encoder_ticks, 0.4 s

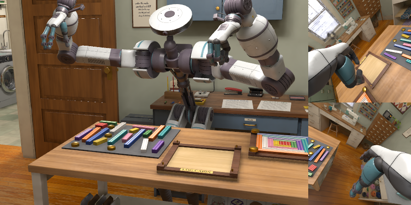R joints 130 70 -51 110 -96 103 -144, 632 -406 1258, 0 0 -100, 100 0 0, 119, tips 21 -14 152, 30 130 154, 6 130 155. L joints 107 61 -27 99 74 -104 12, 707 463 1202, -1 4 -100, -98 20 2, 11, tips 24 -36 133, 26 -80 135, 8 -54 93. Torso joints 333. Base. Camera 2043 884 1383, -86 -45 -23, -46 89 -1
3528,2842,1470,3297,955,3218,407,119,21,-14,152,30,130,154,6,130,155,3262,2745,1741,3174,2889,862,2189,11,24,-36,133,26,-80,135,8,-54,93,333,0,0,2048

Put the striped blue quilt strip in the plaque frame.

3529,2843,1470,3297,956,3218,407,119,21,-14,152,30,130,154,6,130,155,3269,2685,1581,3179,3005,1017,2016,12,24,-36,132,26,-81,135,8,-54,93,332,0,0,2048
